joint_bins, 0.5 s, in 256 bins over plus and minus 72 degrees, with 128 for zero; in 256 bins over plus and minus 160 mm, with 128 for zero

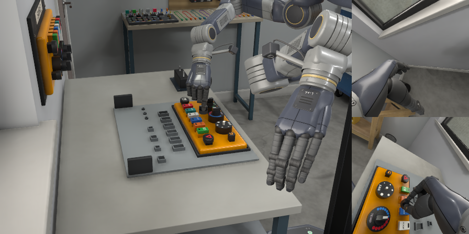R joints 55 88 -102 103 103 -44 -30, 446 -121 108, 0 0 -100, 35 94 0, 4, tips 15 32 124, 16 57 126, 7 45 63, -10 43 56, -22 42 51. L joints -1 82 58 91 -58 -93 -35, 472 505 282, 0 0 -100, -73 -68 0, 96, tips 15 12 123, 21 -106 124, 4 -106 125, -13 -107 122, -28 -104 102. Torso joints 608. Base. Camera 785 1051 673, -18 -88 -45, -98 21 -1

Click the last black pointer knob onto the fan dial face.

120 122 128 133 131 119 107 0 128 123 130 127 133 130 128 128 128 128 128 128 128 128 128 128 128 128 128 128 128 128 255 128 128 128 128 128 128 128 128 128 128 128 128 128 128 128 128 128 128 128
